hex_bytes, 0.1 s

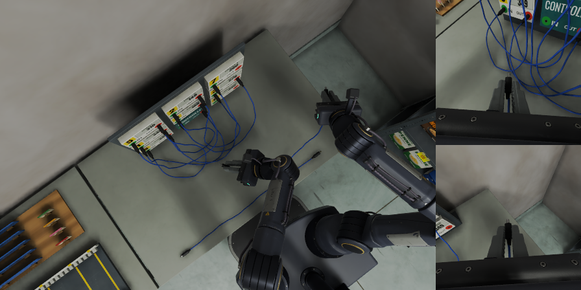R 307 974 267, -4 71 70, 100 1 5, 11. L 18 1148 69, -74 67 8, 32 24 92, 11. Base. Camera 1260, -2 99 12, 100 2 0

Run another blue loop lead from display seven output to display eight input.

85B79184E895805767FFF84B8FD7F37958358CBFFF800800800
